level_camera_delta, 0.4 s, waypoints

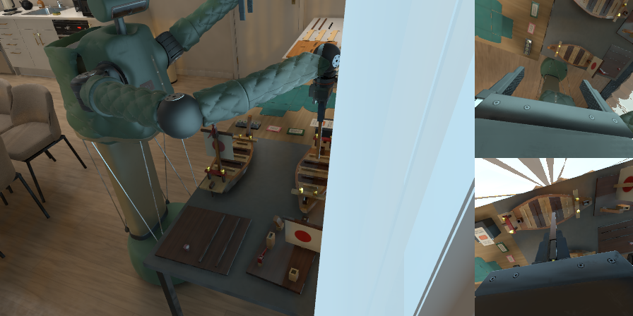R 248 569 1002, -1 100 0, -39 0 -92, 11. L 14 284 1347, 0 100 0, -26 0 -96, 110. Camera 907, -5 58 81, 100 8 0

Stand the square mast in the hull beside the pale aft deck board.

R553540651500498499489 L500500500
